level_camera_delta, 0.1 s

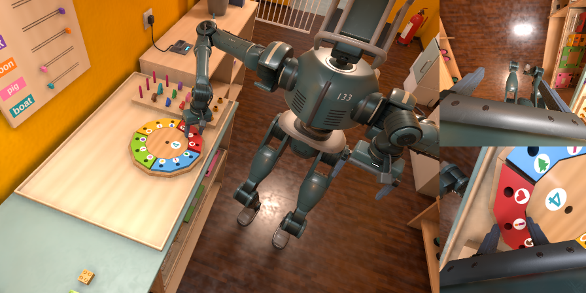R -27 860 826, -11 99 -4, -89 -12 -44, 53. L 429 595 426, 0 100 0, -83 0 55, 110. Base. Camera 911, 7 75 66, 100 -10 0

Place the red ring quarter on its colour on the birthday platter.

R500502501500500500515 L500500500 B500500500
